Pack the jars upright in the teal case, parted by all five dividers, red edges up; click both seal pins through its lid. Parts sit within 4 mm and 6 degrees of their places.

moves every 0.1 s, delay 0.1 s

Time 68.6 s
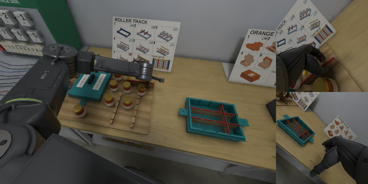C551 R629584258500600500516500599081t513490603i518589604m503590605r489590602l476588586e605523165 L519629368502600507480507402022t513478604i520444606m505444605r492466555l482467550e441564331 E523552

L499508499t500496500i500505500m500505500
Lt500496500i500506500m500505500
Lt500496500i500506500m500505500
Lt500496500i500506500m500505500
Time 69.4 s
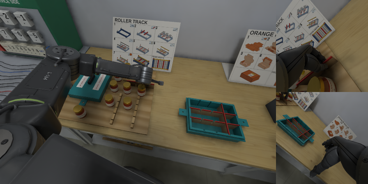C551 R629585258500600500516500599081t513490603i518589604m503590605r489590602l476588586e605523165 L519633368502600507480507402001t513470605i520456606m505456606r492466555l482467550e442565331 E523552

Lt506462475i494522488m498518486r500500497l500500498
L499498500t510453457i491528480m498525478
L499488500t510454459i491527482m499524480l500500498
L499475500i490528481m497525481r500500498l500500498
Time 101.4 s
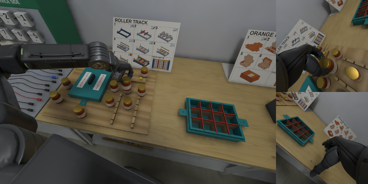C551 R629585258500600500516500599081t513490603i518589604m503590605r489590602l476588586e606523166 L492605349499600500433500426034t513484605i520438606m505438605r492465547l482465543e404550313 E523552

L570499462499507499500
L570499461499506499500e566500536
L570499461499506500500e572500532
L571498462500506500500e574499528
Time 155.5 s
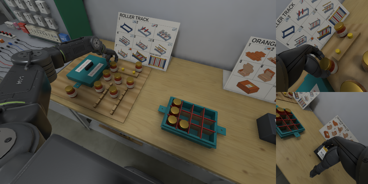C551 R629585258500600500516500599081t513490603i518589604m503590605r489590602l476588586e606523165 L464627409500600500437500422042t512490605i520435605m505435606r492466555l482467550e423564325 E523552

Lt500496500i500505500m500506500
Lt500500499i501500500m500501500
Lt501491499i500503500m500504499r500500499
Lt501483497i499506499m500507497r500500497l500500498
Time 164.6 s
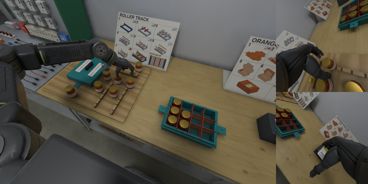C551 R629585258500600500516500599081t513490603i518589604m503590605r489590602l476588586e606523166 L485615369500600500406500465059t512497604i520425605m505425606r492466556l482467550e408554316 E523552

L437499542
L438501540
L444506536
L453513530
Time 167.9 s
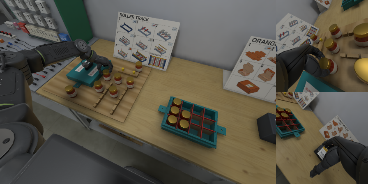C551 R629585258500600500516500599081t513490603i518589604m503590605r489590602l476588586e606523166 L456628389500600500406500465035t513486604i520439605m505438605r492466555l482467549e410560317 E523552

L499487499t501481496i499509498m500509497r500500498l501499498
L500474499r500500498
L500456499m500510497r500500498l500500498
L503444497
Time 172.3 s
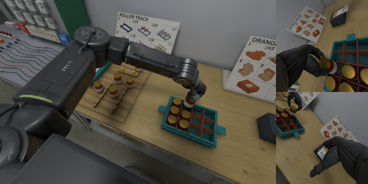C551 R629585258500600500516500599081t513490603i518589604m503590605r489590602l476588586e605523165 L565612328500600500406500465034t513485605i521439605m505438605r491464547l482465543e470551332 E523552

L500516499
L499517500
L499519500
L499522500
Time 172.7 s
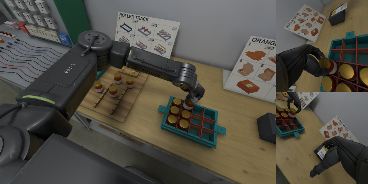C551 R629585258500600500516500599081t513490603i518589604m503590605r489590602l476588586e605523165 L565617328499600499406499465034t513485605i521439605m505438605r491464547l482465543e471554331 E523552

L499524499e505512498
L499523499
L498520499
L499516499
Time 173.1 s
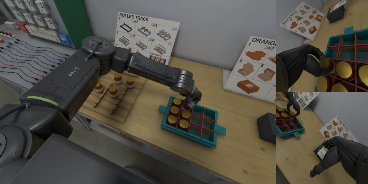C551 R629585258500600500516500599081t513490603i518589604m503590605r489590602l476588586e605523165 L565625328499600499406499465034t513485605i521439605m505438605r491464547l482465543e472558331 E523552

L498512499
L499507500
hold
hold
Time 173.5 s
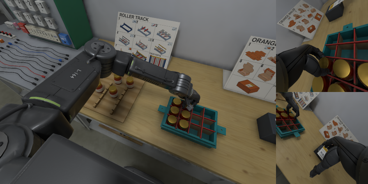C551 R629585258500600500516500599081t513490603i518589604m503590605r489590602l476588586e605523165 L565629328499600499406499465034t513485605i521439605m505438605r491464547l482465543e472561331 E523552

hold
L498500499500499500500t500484496i498508498m501508497
Lt500494499i499503499m500503499
Lt500501500i500499500m500499500
L499497499t501501500m499499500
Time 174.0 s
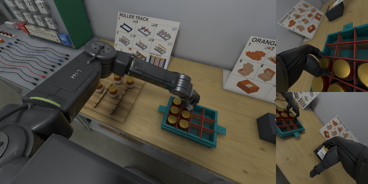C551 R629585258500600500516500599081t513490603i518589604m503590605r489590602l476588586e605523166 L565629328499600499407499464034t512485604i520439605m505438605r491464547l482465543e472561330 E523552

L499487500t501501500i501498500m500498500
L497475500t500502500i500497500m500498500
L487463502500499500500t500505500i500494500m500495500r500501501l500501501
L473457504t500510500i499489500m500490500r500500503
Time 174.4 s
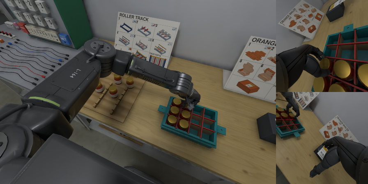C551 R629585258500600500516500599081t513490603i518589604m503590605r489590602l476588586e605523165 L565626328499600499407499464039t513487605i521436605m505436605r491464547l482465543e472560331 E523552

L454465507500498500500i499490500m500490500r500501504l500502504e454474507
L438478509500497500500t500505500l500501503
L428490511500496500500m501497500r500502505l501501505
L423496512500496500500
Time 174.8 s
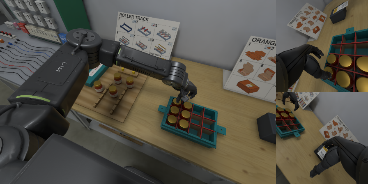C551 R629585258500600500516500599081t513490603i518589604m503590605r489590602l476588586e605523166 L555615330500600500407500462058t513496605i520426605m505426605r491465551l481467546e460553333 E523552

L421499512500496500500l501501503e426494490
L420500512r500500502l500500501
L420500512500497501500l500500501
L420500512500496501500
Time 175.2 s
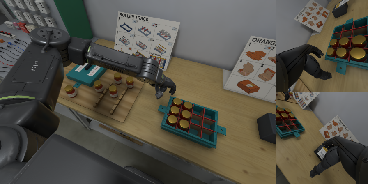C551 R629585258500600500516500599081t513490603i518589604m503590605r489590602l476588586e605523165 L532615334500600500409500458059t513497605i520425605m506425605r491466555l482467549e438551331 E523552

L420500512499496501500
L420501512499496500500
L420500512500496500500
L420501512
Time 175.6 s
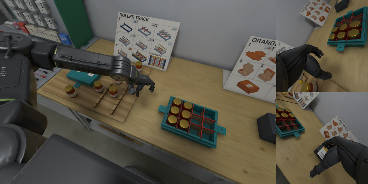C551 R629585258500600500516500599081t513490603i518589604m503590605r489590602l476588586e605523166 L509615339500600500411500455059t513497605i520425605m506425605r491466555l482467550e415551322 E523552

L420500512500496501500
L420500512
L420500512500496500500
L421500512500496500500
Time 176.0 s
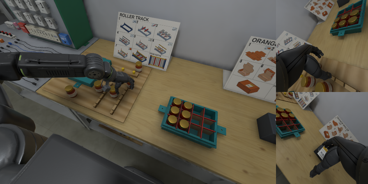C551 R629585258500600500516500599081t513490603i518589604m503590605r489590602l476588586e606523166 L485615343500600500412500452059t513497605i520425605m506425605r491466555l482467550e397551306 E523552

L421500512500496500500
L421500512500496500500
L421500512500496501500e481507454
L421500512500496501500e485508458
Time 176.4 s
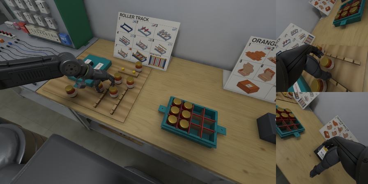C551 R629585258500600500516500599081t513490603i518589604m503590605r489590602l476588586e606523166 L461615348500600500414500448059t513497605i520425605m506425605r491466555l482467550e386553290 E523552

L421500512500497501500e489509465
L421500512500497500500e492508471
L422501512500497500500e495508479
L424501512500496500500
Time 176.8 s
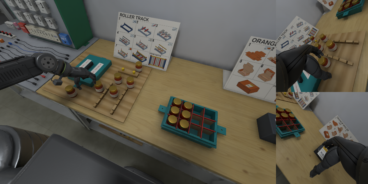C551 R629585258500600500516500599081t513490603i518589604m503590605r489590602l476588586e606523166 L437615352500600500417500445059t513497605i520425605m506425605r491466555l482467550e382555278 E523552

L430506511
L440512509501497501500
L458518506
L475520503
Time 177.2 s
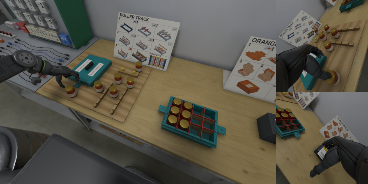C551 R629585258500600500516500599081t513490603i518589604m503590605r489590602l476588586e606523166 L416616356501600500419501442059t513497605i520425605m506425605r491466555l482467550e381557274 E523552

L489515502
hold
L499503500
hold
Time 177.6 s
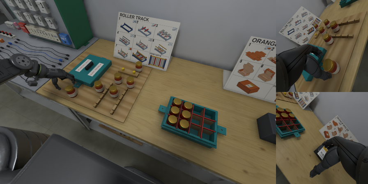C551 R629585258500600500516500599081t513490603i518589604m503590605r489590602l476588586e606523166 L409622357500600500419500441059t513497605i520425605m506425605r491466555l482467550e382557275 E523552

hold
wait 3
L502500499
hold
hold
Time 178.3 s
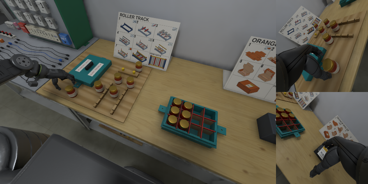C551 R629585258500600500516500599081t513490603i518589604m503590605r489590602l476588586e606523166 L409622357500600500419500441059t513497605i520425605m506425605r491466555l482467550e382557275 E523552

hold
hold
L501503499t500496500i500505500m500505500
L501507499
L501512499t500496500m500505500
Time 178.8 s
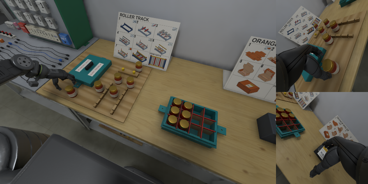C551 R629585258500600500516500599081t513490603i518589604m503590605r489590602l476588586e606523166 L410622357500600500419500441058t513496605i520426605m506426605r491466555l482467550e382557275 E523552

L501514499t500496500i500505500m500505500
L501513499t500496500i500505500m500505500
L501510499t500496500i500505500m500505500
L500506499t500496500i500505500m500505500
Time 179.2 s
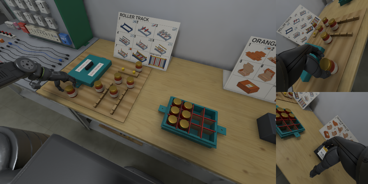C551 R629585258500600500516500599081t513490603i518589604m503590605r489590602l476588586e606523166 L410626357500600500419500441046t513491605i520432605m506433605r491466555l482467550e382557277 E523552

L500503499t500496500i500505500m500505500
Lt500496500i500505500m500505500
Lt500496500i500505500m499500500
Lt500501500i500505500m500499500
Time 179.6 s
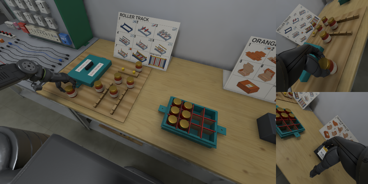C551 R629585258500600500516500599081t513490603i518589604m503590605r489590602l476588586e606523166 L410628357500600500419500441037t513487605i520438605m506437606r491466555l482467550e382557277 E523552

Lt500492499i500503499m500504499r500500499
Lt501484497i499506498m500508497r500500497l501500498
L500498500t501486498i499504499m500507498
L500488500t501486498i499506499
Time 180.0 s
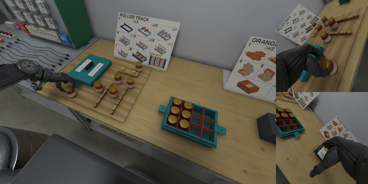C551 R629585258500600500516500599081t513490603i518589604m503590605r489590602l476588586e606523166 L410628357500600500419500441035t513487605i520440605m505438605r491466555l482467550e382557277 E523552

L500474500t501485498i499507499m500507499r500500498l501500498
L501456499m500507498r500500498
L504443499t501486497r500500498l500500498
L519443499t501484496i499508498m500509497r500500498l500500498e498499491
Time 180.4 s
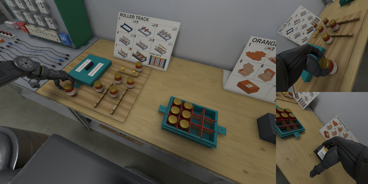C551 R629585258500600500516500599081t513490603i518589604m503590605r489590602l476588586e606523166 L410622357500600500419500441034t513486605i520439605m505438605r491466552l483467547e382557275 E523552

L536450498t501482496i499509498r500500498e500500499
L555466499t501479496i499510498m500510497r500500498l500499498
L567481499r500499498
L575491499
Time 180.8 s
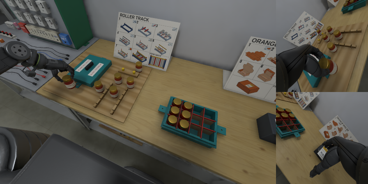C551 R630585258500600500516500599081t513490603i518589604m503590605r489590602l476588586e606523166 L419607357500600500419500441034t513486604i520440605m506438605r492466550l482467545e381557274 E523552

L578497498500500499500t501480495l500499499
L579498496
L579499494r500499499l500499499
L579499493
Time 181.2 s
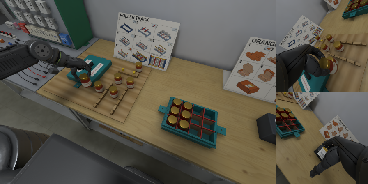C551 R629586258500600500516500599081t513490603i518589604m503590605r489590602l476588586e606523166 L441605357499600500419499441034t513485605i520440605m506438605r492465548l482466543e383554282 E523552

L579499491
L579499489
L579499487
L578498485
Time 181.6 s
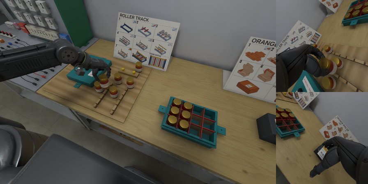C551 R629586258500600500516500599081t513490603i518589604m503590605r489590602l476588586e606523166 L465605354499600500419499441034t513485604i520440605m506438605r492465547l482465543e389551295 E523552

Re499500500 L577498483e540492551
L576498480500500499500e546492550
L575498477e550491548
L574499473e556493546
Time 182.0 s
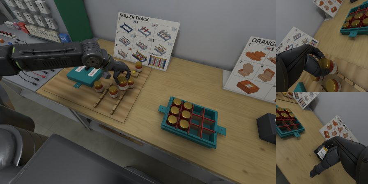C551 R629585258500600500516500599081t513490603i518589604m503590605r489590602l476588586e606523166 L489605349499600500419499441034t513485604i520440605m506438605r492465547l482465543e401549310 E523552

L573498470e560495543
Re501502500 L572499467e563497539
L570499464e567498534
Re500505499 L568499460
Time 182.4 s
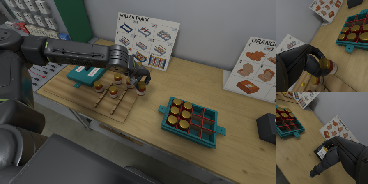C551 R629586258500600500516500599081t513490603i518589604m503590605r489590602l476588586e606523166 L511605341499600500419499441034t513485604i520440605m506438605r492465547l482465543e418547323 E523552

L565498456
L563497453
L561499450
L560499449
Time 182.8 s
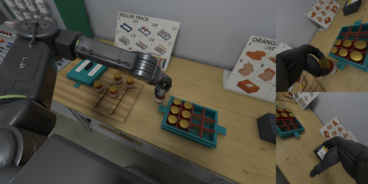C551 R629585258500600500516500599081t513490603i518589604m503590605r489590602l476588586e605523166 L531604328499600500419499441034t513485604i520440605m506438605r492465547l482465543e440546331 E523552

L560499448e579503502
L559498448e580492495
L558499449e580490488
L552505454e571497485
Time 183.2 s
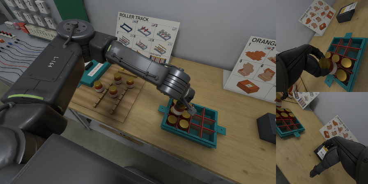C551 R629585258500600500516500599081t513490603i518589604m503590605r489590602l476588586e605523166 L550605313499600500419499441034t513485604i520440605m506438605r492465547l482465543e464547333 E523552

L544512461e559506484
L530518473e540512488
L516520484e524515492
L506515493e511510496
